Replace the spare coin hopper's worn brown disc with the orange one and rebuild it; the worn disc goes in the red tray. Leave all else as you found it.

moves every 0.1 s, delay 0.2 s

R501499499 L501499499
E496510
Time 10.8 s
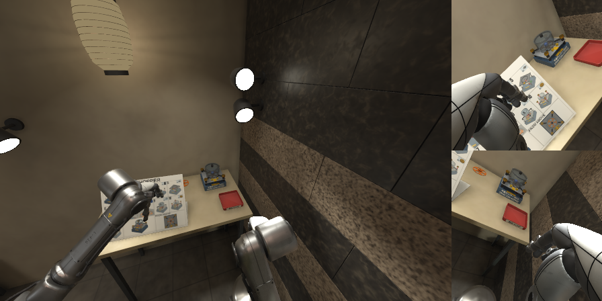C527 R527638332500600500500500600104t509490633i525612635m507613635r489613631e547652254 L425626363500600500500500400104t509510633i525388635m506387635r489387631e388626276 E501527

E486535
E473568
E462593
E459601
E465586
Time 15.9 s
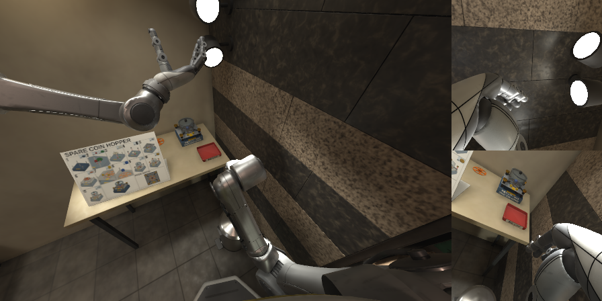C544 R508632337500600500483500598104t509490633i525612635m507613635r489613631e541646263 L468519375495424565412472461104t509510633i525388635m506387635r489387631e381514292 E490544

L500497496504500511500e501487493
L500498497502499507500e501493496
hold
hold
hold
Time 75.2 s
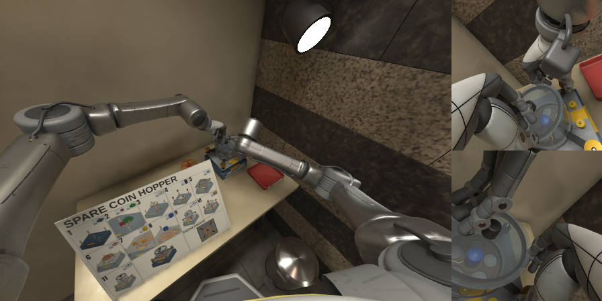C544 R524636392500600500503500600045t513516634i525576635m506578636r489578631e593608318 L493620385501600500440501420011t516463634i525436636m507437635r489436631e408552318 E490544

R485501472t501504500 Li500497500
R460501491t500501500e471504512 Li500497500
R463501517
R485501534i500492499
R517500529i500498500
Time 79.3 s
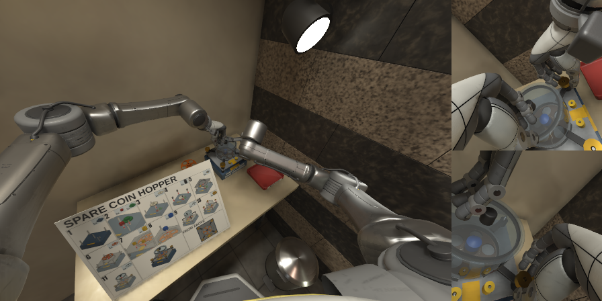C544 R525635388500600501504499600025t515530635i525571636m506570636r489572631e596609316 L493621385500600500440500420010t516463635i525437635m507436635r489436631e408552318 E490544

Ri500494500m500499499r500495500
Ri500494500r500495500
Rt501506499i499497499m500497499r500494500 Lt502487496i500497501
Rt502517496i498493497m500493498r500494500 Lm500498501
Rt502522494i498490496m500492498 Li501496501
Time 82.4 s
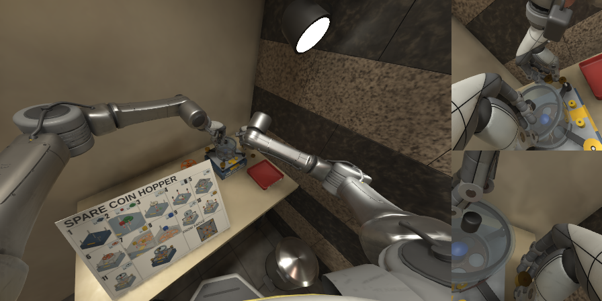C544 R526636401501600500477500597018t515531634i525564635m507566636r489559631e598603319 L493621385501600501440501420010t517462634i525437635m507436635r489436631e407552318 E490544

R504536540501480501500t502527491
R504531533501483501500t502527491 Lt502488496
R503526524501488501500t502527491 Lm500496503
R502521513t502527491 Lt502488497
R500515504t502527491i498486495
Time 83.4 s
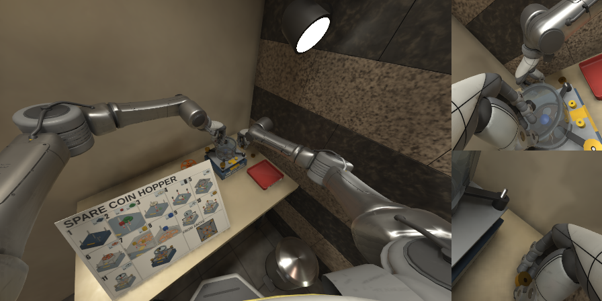C544 R527658422499600500441499581018t515531634i525564635m506565636r489559631e586598327 L493620385501600501440501420010t516462635i525436636m506436636r489436631e407552318 E490544

Rt500516495i498493497m500492496 L500513500i502489503
Rt500506499i499497499m500497499 L500503500t501493497i501485502m500492502r500497500
Rt500499500i500501500m500501500 L500491500t500499498i501481502m500488502r500493500
Rr500501500 L500483500t497516502i500477501m500484501r500490500
Ri500501500m500501500r500502500 L499480500t497520502i500479498m500489498r500489500
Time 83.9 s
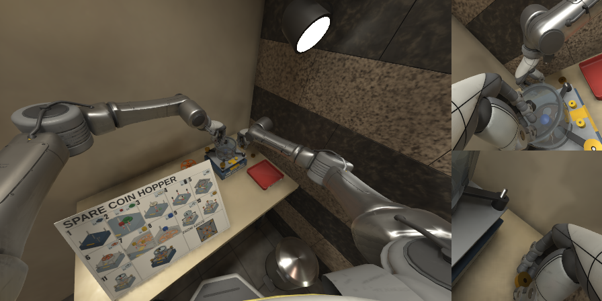C544 R527658422499600500441499581019t515529634i525564635m507566636r489559631e586598326 L492620384500600500440500420007t518454632i526430637m506432637r489434631e407551317 E490544

R501501497t500499500i500501500m500501500 L496485501500495500500t497516502i500482498m500496498
R501500497t500498500i500502500m500503500r500503500 L492490504500489500500m500501498
R499489497500498500500t499494500i500508500m500508500r500508500 L488495506500485500500i500492499
R497476495500494500500t499492499i500511499m500511499r500513500 L485498507500484500500i500510500
R493459490500486500500t499496500i500508500m500507500r500514500 L484499507500483500500i500514500m500501500
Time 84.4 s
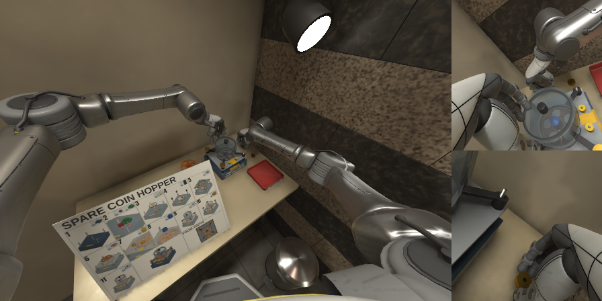C544 R527658421500600500441500580024t515528634i525567636m507569636r489562631e587598325 L490613385500600500448500414045t514476634i525408635m506421635r489422631e406545316 E490544

R488450484500479500500t500501500m500502500e511470511 L484501506500482501500i500513500
R486444481500474500500 L485505506501482501500
R485444480500472500500 L485510506501483500500
R485449481499472500500 L486517506500484500500
R484456481499472500500t500501500 L487524505500486500500
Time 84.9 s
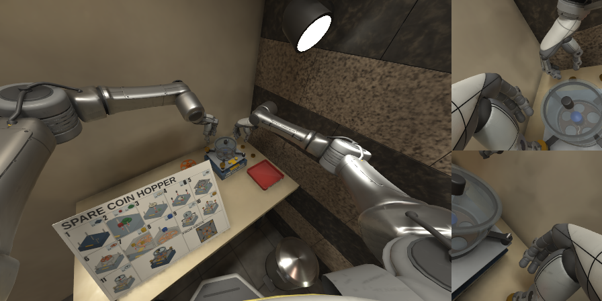C544 R522635415500600501418499557036t514524634i525576636m507576636r489577631e593587328 L482615389500600500478500403038t514476634i525422635m506422635r489422631e407541316 E490544

R484466480499472500500 L490526503500487501500
R485475480499472500500 L493524502500489501500
R485484480499472500500 L496519501500493500500
R485491480499473500500 L497514499
R484496480499473500500 L498507498501500500500
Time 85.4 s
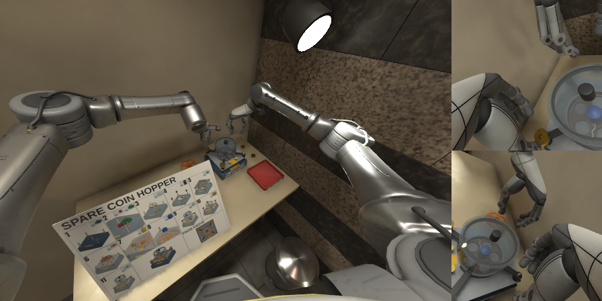C544 R515617405500600501400500510035t514525634i525576636m507576636r489577631e591575333 L477627392500600499501499400038t514476634i525422635m506422635r489422631e410545317 E490544

R485498481499474500500
R487499485499479500500 L500499499
R491499489499485500500
R495499493500492500500
R498499496500497500500
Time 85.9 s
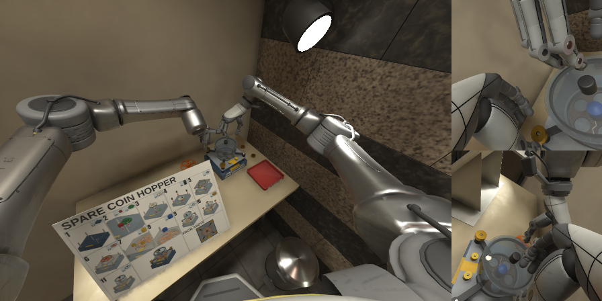C544 R508616396500600500406499465035t514525634i525576636m507576636r489577631e580573337 L476630392500600500502500400038t514476634i525422635m506422635r489422631e411548317 E490544

hold
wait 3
R499498498
R499497497
hold
hold
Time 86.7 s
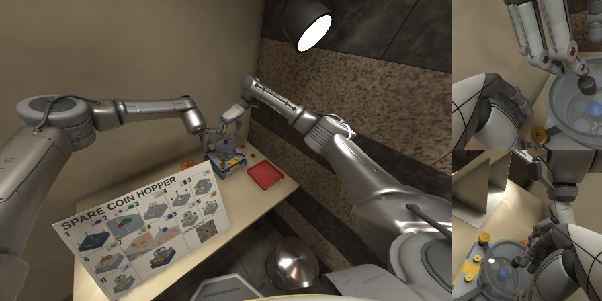C544 R507616395499600500407499463035t514525634i525576636m507576636r489577631e580573337 L476630392500600500502500400038t514476634i525422635m506422635r489422631e411548317 E490544

hold
R499499498t501503500i499496500m500496500r500497500
Rt501507500i499492500m500493500r500493500
Rt502510500i500489500m500490500r500490500
Rt502510500i500493500m500494500r500493500
Rt501504500i500494500m500494500r500495500
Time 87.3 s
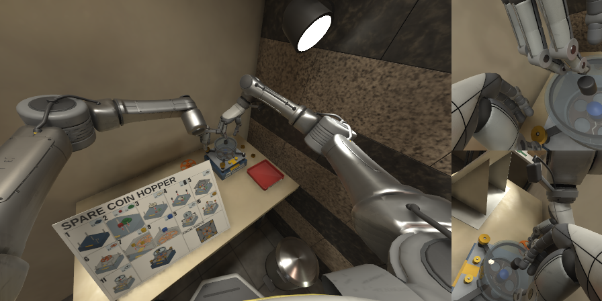C544 R507616395499600500407499463026t515530634i525571636m507571636r489572631e580573337 L476630392500600500502500400038t514476634i525422635m506422635r489422631e411548317 E490544

Rt500503500r500496500
Rt500505499i499494499m500497499
Rt500499500i500499499r500499500
Rt500501500
Rt500499500
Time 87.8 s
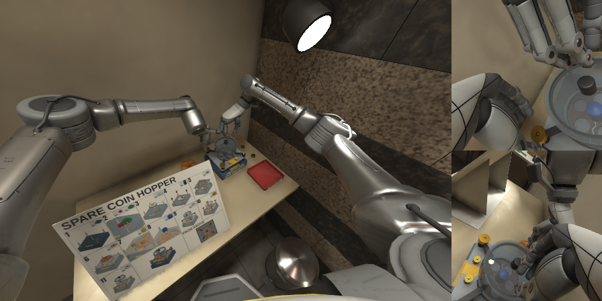C544 R507616395499600500407499463008t517538634i524562635m507564635r489564631e580573337 L476630392500600500502500400038t514476634i525422635m506422635r489422631e411548317 E490544

L500502498
Rr500499500 L501509497
R500503499 L501513497
R501510499 L501511498
R501514498 L500507499
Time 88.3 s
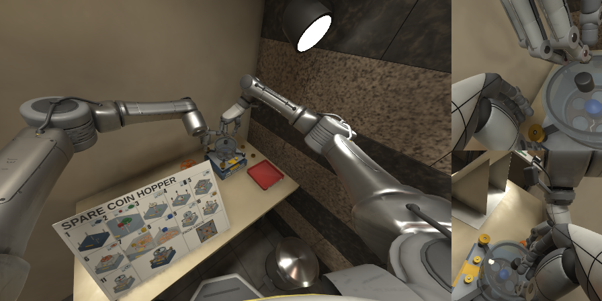C544 R507616395499600500407499463009t516538634i525563635m507563635r489564631e580573337 L477632392500600500502500400038t514476634i525422635m506422635r489422631e411549317 E490544

R501513498m500500501 L499504499
R500511498 L493502494
R499511498t500499501 L482500484
R499514498t500502500i500499500m500499500 L479500490
Rt501509498i499496499m500498499 L488501517
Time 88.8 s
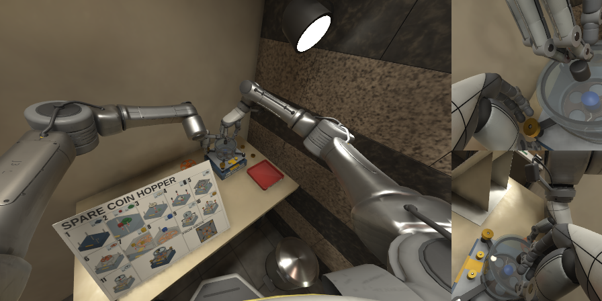C544 R507621395499600500407499463009t517538634i525563635m507563635r489564631e579575337 L475635391500600500502500400038t514476634i525422635m506422635r489422631e410551318 E490544

Rt501515495i499492497m500496498 L508501532i499505500
Rt501513496i499494498m500497499 L531500523i500502500
Rt500498501i501505502m500503501 L537500498i500501500
Rt498491503 L527499472t502490499
R500512498t498489504i501508503m500507503 L506499467t501492499i500499500
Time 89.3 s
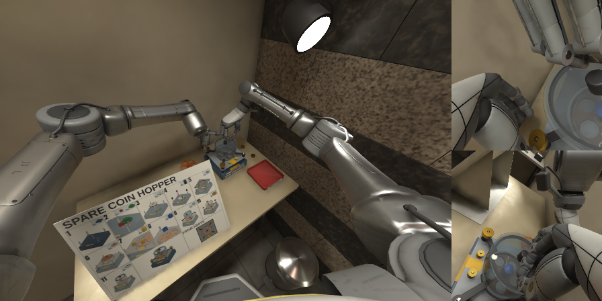C544 R508621396500600500407500462000t518546631i524556633m507558633r489564631e579576338 L478636397500600499502499400047t513486635i525423635m506422635r489422631e414553319 E490544

Rt498488504i501509503m500507503 L496499481t500498499
Rt497486504i502510503 L496500494
Rt497485504i502511503m500507503 Lt500501500m500506499r500507499
R500500500500500500500t497483504i502511503 L500500500500500500500m499508498r500508498
Rt497482505i502512504 Lm499509498r500509498
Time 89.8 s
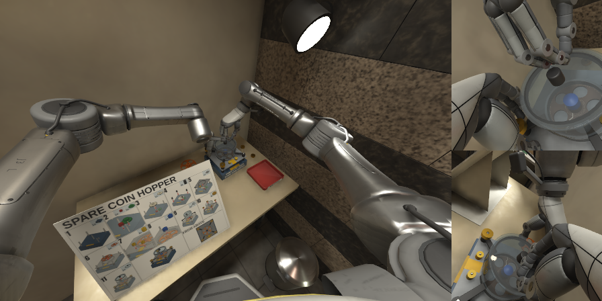C544 R507621396499600500407499462000t518545632i524559633m506561634r489564631e579576338 L481635388500600501501501400040t514475634i525422635m507417636r489416632e413550319 E490544

Rt497486503m500505502 Lm499508498r500509498
Ri500503501m500502501 Lm500507498r500508499
Rt501504499i500502500
Rt502510498i500501500m501500501 L499499496m499507498
R500501497t502508498m501501500r500502500 Lm499508498r500508498
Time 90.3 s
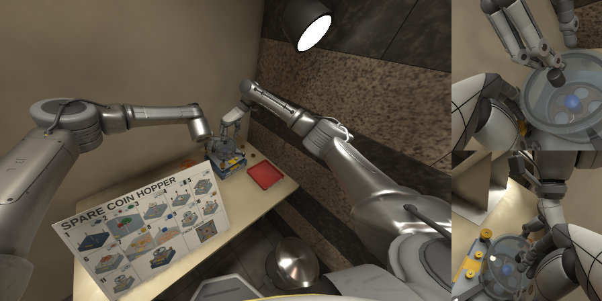C544 R507620396499600500407499462024t514527637i525567636m506567636r489564631e579575337 L481635388500600501501501400039t514476634i525422635m507420635r489420631e413550318 E490544

R500499497
R500498497t500502499i500501500m500501500 Lr500509498
R499497497t500502499 Lm499508498
Ri499499500m500499500 Lm499509498
R499497498i499498499m500498499 Lr500509498
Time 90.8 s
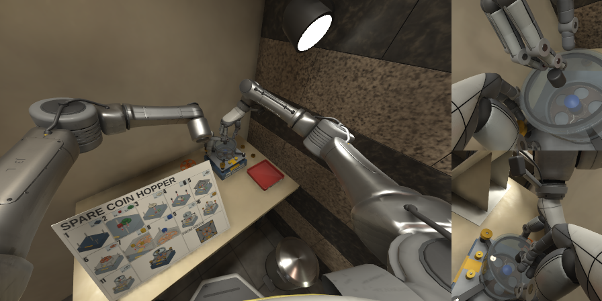C544 R507620395499600500407499462016t516536634i525567636m507567636r489566631e580575336 L481635388500600501501501400039t514476634i525422635m506421635r489421631e413550318 E490544

Ri500497499
hold
Lm500507498
Lr500507499
hold
hold
Lr501506498
hold
R500498497 Lm500506498
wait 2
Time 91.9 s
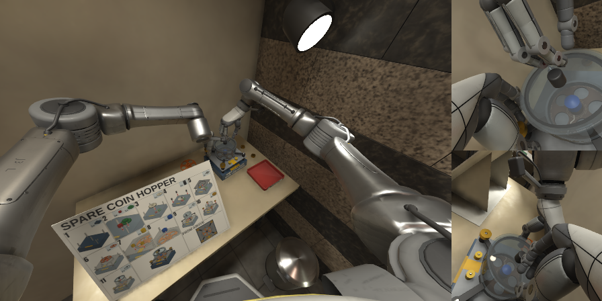C544 R507619395499600500407499462012t516537634i525565635m507566635r489566631e580575336 L481635388500600501501501400038t514476634i525422635m506423635r489423631e413550318 E490544

hold
R500502497 Lm500506499r500506499
R500506496 Lr500505499
R500508496 Lm500505499
R500510497
R500513497t500508498i499496499m500497499
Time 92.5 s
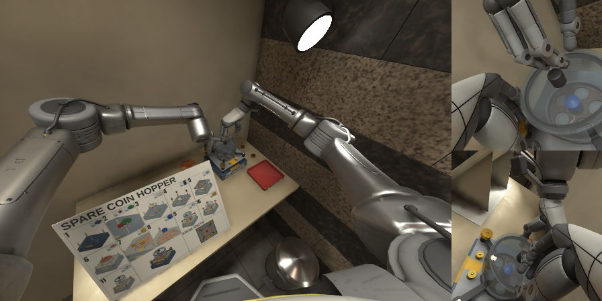C544 R508620395499600500407499462012t516537634i525565635m507565635r489566631e580576336 L481635388500600501501501400038t514476634i525422635m507423636r489422631e413550318 E490544

R500516497t501516495i498491497m499495498 L500500497
R501517497t502524491i498487495m499493497 L500500494m499507497
Rt502521492 L497501492
Rt500511496i500496499m500499500 L478501493
R501514498t500509497 L462501498m499511496r500509498
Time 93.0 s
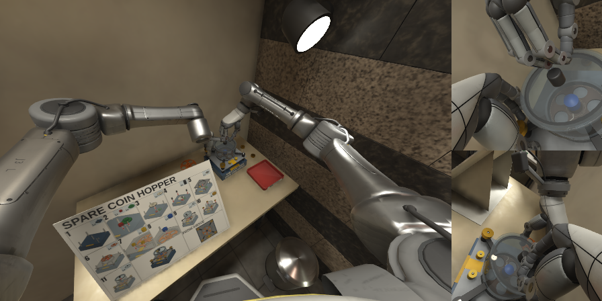C544 R507621395499600501407500462000t518547630i524557632m506559632r489566631e580576337 L481635388500600501501501400039t514476634i525422635m507419636r489419632e413550319 E490544

Rt500507498i499497500 L468501516m499516496r500504499
Rt499504499i500499501m500502501 L491501532i498508499m500507498r500497501
Rt499501500i500501501m500503501 L521499529m500496502r500495501
Rt499498501i500503502m500503502 L538499509m500493502
Rt498496502i500505502m500504502 L532499482m500494502
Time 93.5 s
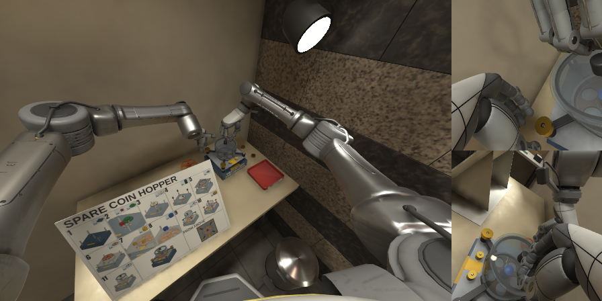C544 R508621396499600501407500462000t518547630i524556632m506559633r489566631e580577338 L473635396500600501501501400034t514476634i525422635m506430633r489425631e409551318 E490544

Rt498495502 L512499466t502490500
Rt498494503 L480500472t501497500i500500501
Rt498496502 L459500492
Rt499499501i501502501m500502501 L466502517m499509498r500503500
Rt499499501 L488502533i497508499m500507499
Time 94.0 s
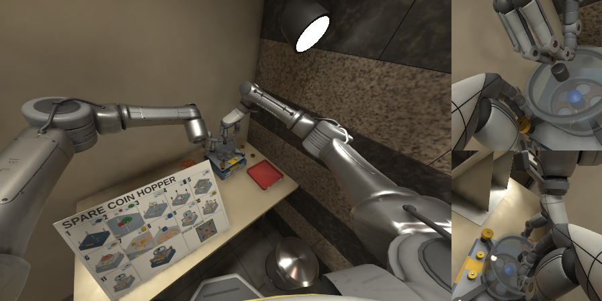C544 R507621396499600500407499462000t518547631i524558632m506560633r489566631e579577338 L477635387500600502501502400043t514476634i526419636m507414637r489421631e411549318 E490544

Rt499499501 L520500528i499503499m500501500
Rt499499501 L538500509
L532499482m500499500
L512499466t502490499i500499500
L480500472t501497500
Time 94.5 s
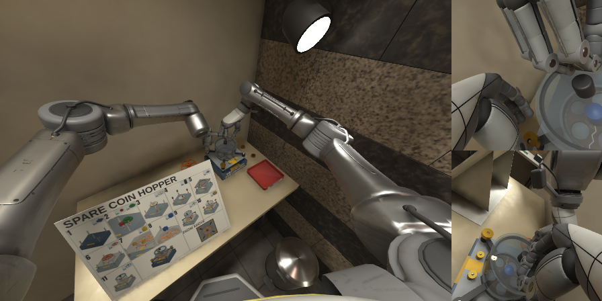C544 R508621396499600501407500462000t518546631i524558632m506561633r489566631e579576338 L480635396500600500501500400042t513482635i525423635m506423635r489422631e415552320 E490544

L459500492
L466502516t500501500m499509498
L489501533i498509499m499506499
L521499529m500501500
L538500509i500501500
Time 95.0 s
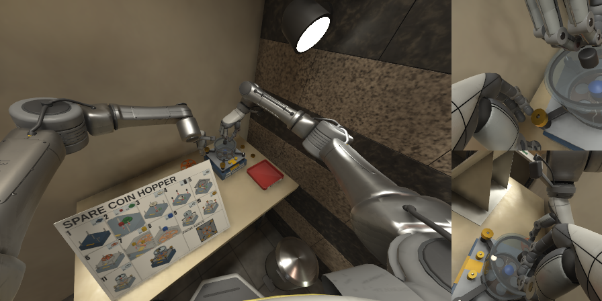C544 R508621396499600501407499462000t518547631i524558632m506561633r489566631e580577338 L471635392500600501501501400038t514476634i525421635m507422635r489422631e407549317 E490544

L532500482t501496500m500499500
L511500466t502489499
L479500472t501496500
L459500492t500499500
L467501516m499509498
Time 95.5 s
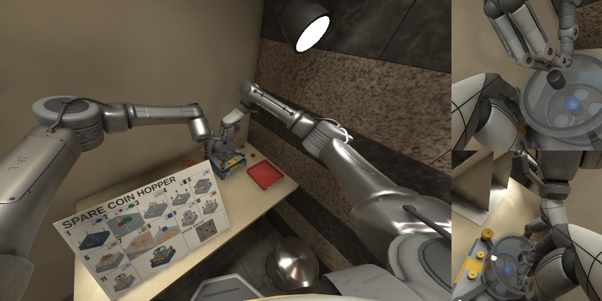C544 R507621396499600500407499462000t518547631i524558632m506561633r489566631e579576338 L480635388500600502501502400039t514476634i525423635m507418636r489418632e414549320 E490544

L489501533t500501500m500506499
L520500528m500501500
L538500509
L532499482
L512500466t502490499
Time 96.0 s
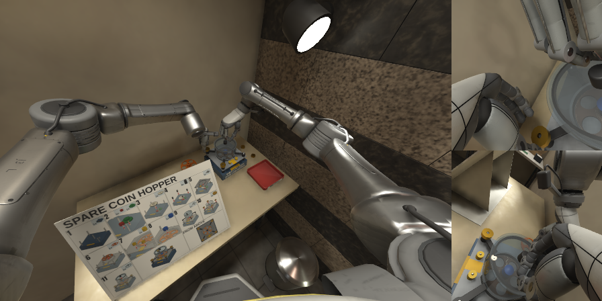C544 R508621396499600501407500462000t518547631i524558632m506561633r489566631e580576338 L476636397500600500501500400045t513484635i525423635m506423635r489422631e413550319 E490544

L479501472t501496500
L458500488t500499500
L464502496m499509498
L482502497t500501500m500507499
Li499510499m500501500
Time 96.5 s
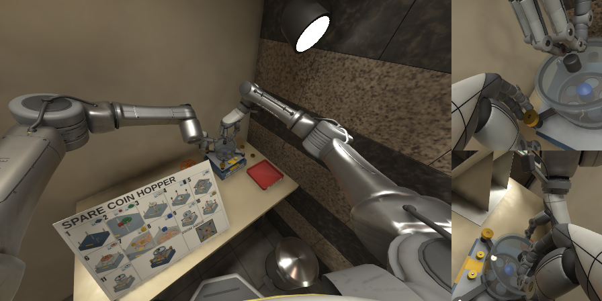C544 R507621396499600500407499462000t518547631i524558632m506561633r489566631e579576338 L472635387500600502501502400043t514475634i527414636m506420636r489422631e408547317 E490544

Li499507499
L501500504i500505499
L502500519
L506500533
L522500526i500499500
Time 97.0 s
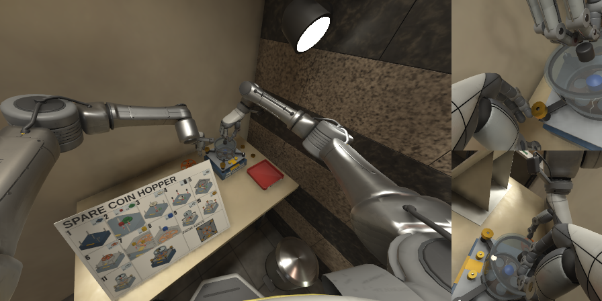C544 R507621396499600501407499462000t518547631i524558632m506561633r489566631e579576338 L470635388500600501501501400036t514476634i524425635m506423635r489422631e405547316 E490544

L536501507i500497501
L530500481
L511500466t501493500i500497501
L479500472
L458501491t500499500
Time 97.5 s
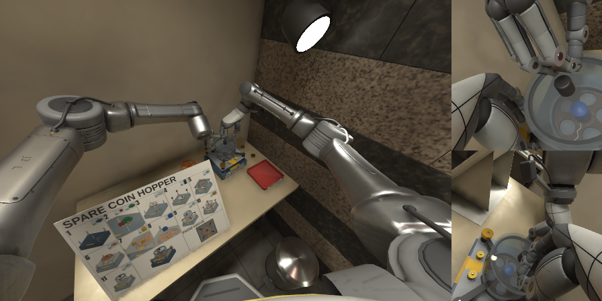C544 R507621396499600500407499462000t518547631i524558632m506561633r489566631e579576338 L481635391500600501501501400038t514477634i525423635m506423635r489422631e416549320 E490544

L466503515m498512498
L489502532i498511498m499508498
L520500528m500501500
L537500509i500501500
L531500481
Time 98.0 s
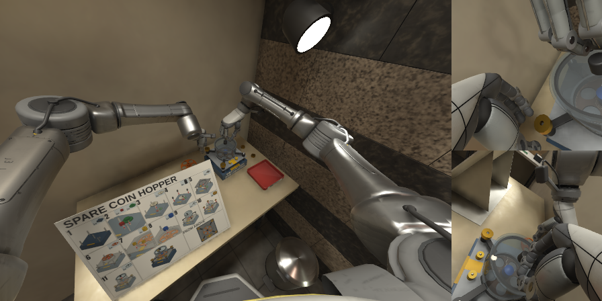C544 R508621396499600501407500462000t518547631i524558632m506561633r489566631e580577338 L472635395500600501501501400036t514476634i525423635m506424635r489422631e410548318 E490544

L511500465t501493499
L478501472
L458501491
L466502515m499512497
L489502532t500501500i497511499m499508498
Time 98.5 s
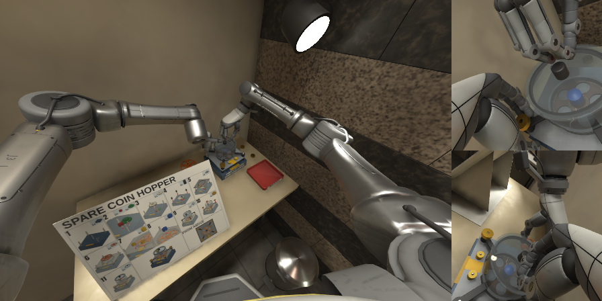C544 R507621395499600500407499462000t518547631i524559632m506561633r489566631e579576338 L476635387501600502500502400045t514475634i527416636m508412637r489420632e411546318 E490544

L520500528i499505499m500501499
L538500509i500501499m500499500
L531500482i500499500
L511500465t501493500m500499501
L478501472
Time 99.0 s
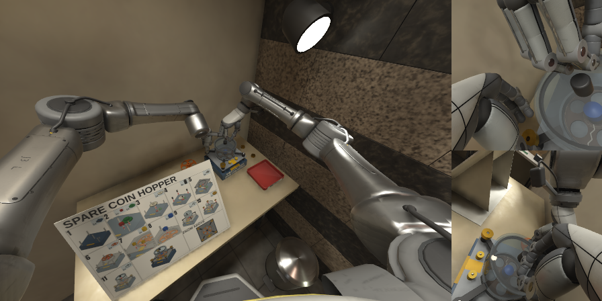C544 R507621396499600501407499462000t518547631i524558632m506561633r489566631e579576338 L480635395500600500501500400041t514480634i525424635m506423635r489422631e416549320 E490544

L459500491t500499500
L466502516m498513498
L489502533i497512499m499509498
L520500528m500502499
L538500509i500501500m500499500
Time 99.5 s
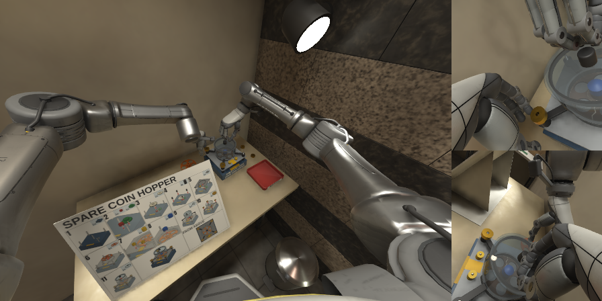C544 R508621396499600501407499462000t518547631i524558632m506561633r489566631e580577338 L471635391500600501501501400038t514476634i525420636m506423636r489422631e408546317 E490544

L531500482
L511500465t501493499
L478500472t500498500
L458500490
L465502505m499513498
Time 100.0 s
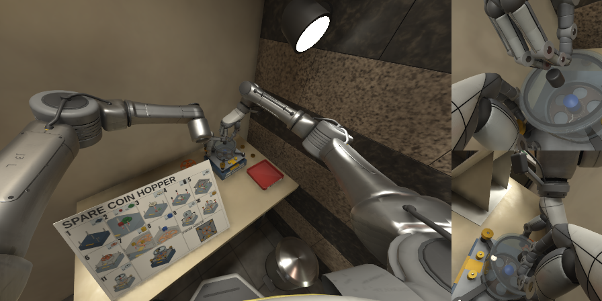C544 R507621396499600500407499462000t518547631i524558632m506561633r489566631e579576338 L478635387500600502501502400043t514476634i525423636m507411637r489419632e412545319 E490544

L485502514i498513498m500507498
L510498514m500501500
L523497507i500501500
L518498501
L506499500i500499501
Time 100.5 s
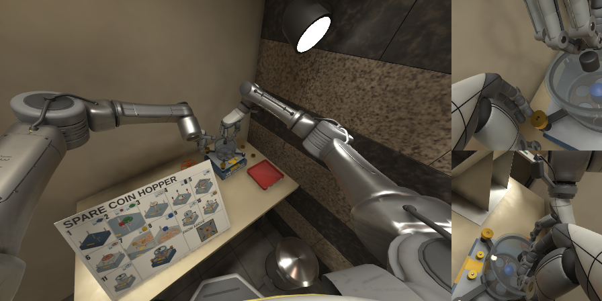C544 R508621396499600501407499462000t518547631i524558632m506561633r489566631e580576338 L473635391500600501501501400036t514476634i525424635m506424635r489422631e409546318 E490544

hold
hold
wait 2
L500501501
L500502502
hold
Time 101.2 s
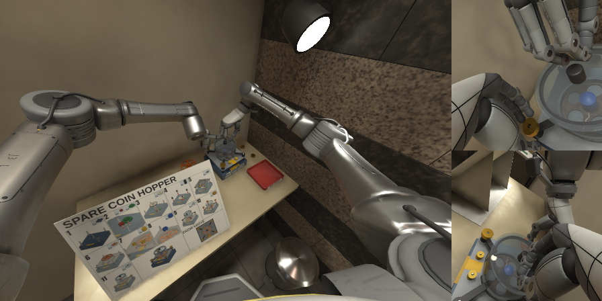C544 R507621396499600500407499462000t518547631i524558632m506561633r489566631e579576338 L476634391500600501501501400037t514476634i525423636m506423635r489422631e412546319 E490544

L500501501
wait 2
L500500500t500497500i500504500m500503500r500503500
Lt501495500i500506500m500505500r500505500
Lt501495500i500506500m500505500r500505500
Lt501495500i500506500m500505500r500505500
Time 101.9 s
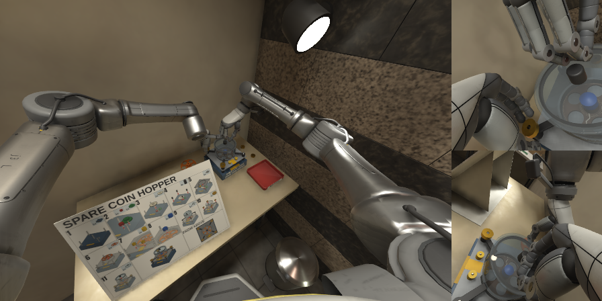C544 R507621396499600500407499462000t518547631i524558632m506561633r489566631e579577338 L476635392500600501501501400036t514475634i525423636m506423636r489423631e413546319 E490544

Lt501496500i500506500m500505500r500505500
Lt501496500i500506500m500505500r500505500
Lt501496500i500501499m500506499r500505500
Lt500497499i499504499m500502499r500506500
Lt501487496i499510497m500504498r500506500
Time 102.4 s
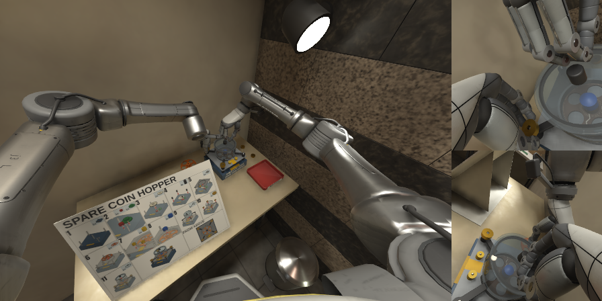C544 R507621396499600500407499462000t518547631i524558632m506561633r489566631e579576338 L476635392500600501501501400022t515469634i525431636m506431636r489431631e413546319 E490544

Lt502480493i498514496m500506497r500504500
Lt501481494
Lt501482494i498514495m500508497r500501500
Lt501482494
Lt501482494
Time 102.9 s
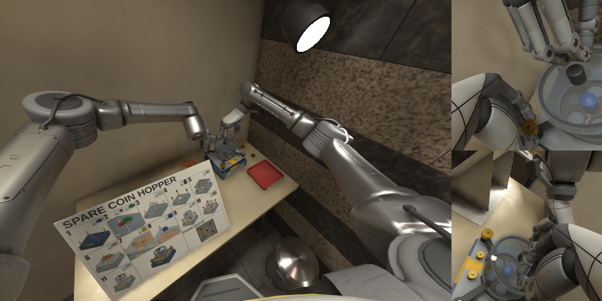C544 R507621396499600500407499462000t518547631i524558632m506561633r489566631e579577338 L476635392500600501501501400018t516466634i525432636m506431636r489438631e413546319 E490544

Lt501481494
Lt501481494
L500498500t501481494
L500497500t502478492i497515495m500509497
L499497500t502477492i497516495
L499496500t502477492
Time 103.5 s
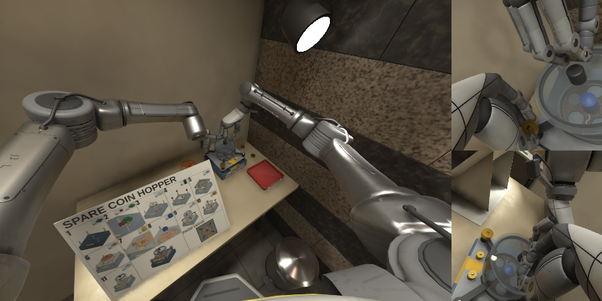C544 R507621396499600500407499462000t518547631i524558632m506561633r489566631e579577338 L476635392500600501501501400018t516466634i526433636m507431635r489439631e413546319 E490544

L500495500t502477492m499509496
L500494500t502476491i498517494m499510496
L499494500t502476491
L499495500t502475491
L500498500t502476491
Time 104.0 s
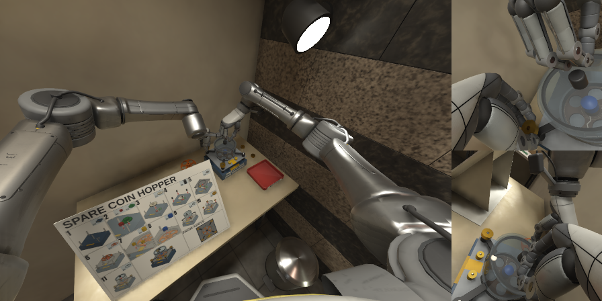C544 R507621396499600500407499462000t518547631i524558632m506561633r489566631e579577338 L476632392500600501501501400018t516466634i525433636m506432635r489439631e413545319 E490544

Lt502476491
Lt502475491
Lt502476491
L495500499t502476491
L484500496500498500500t502476491
L470503491500496500500t501476491
